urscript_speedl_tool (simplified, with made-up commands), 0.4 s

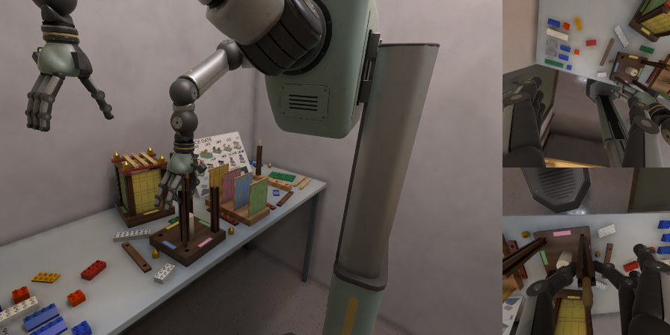R -196 371 721, -5 100 -6, -58 -7 -81, 16, tips 0 -19 145, 23 77 145, 0 15 146, -23 77 146. L -380 107 570, -1 100 1, 46 0 89, 126, tips 0 76 145, 23 -74 147, 0 -74 147, -23 -74 147. Base. Camera 604, 1 34 94, 100 -4 0

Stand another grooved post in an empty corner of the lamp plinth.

right: speedl(in_tool([0.000, -0.003, 0.002, 0.00, 0.00, 0.00]), a=5)
right: rq_move(253)
right: set_thumb([0.000, 0.000, 0.000])
right: set_index([0.000, 0.000, 0.000])
right: set_middle([0.000, 0.000, 0.000])
right: set_ring([0.000, 0.000, 0.000])
left: speedl(in_tool([0.000, 0.000, 0.000, 0.00, 0.00, 0.00]), a=5)
left: rq_move(0)
left: set_thumb([0.000, 0.000, 0.000])
left: set_index([0.000, 0.000, 0.000])
left: set_middle([0.000, 0.000, 0.000])
left: set_ring([0.000, 0.000, 0.000])
set_base([0.000, 0.000, 0.000])
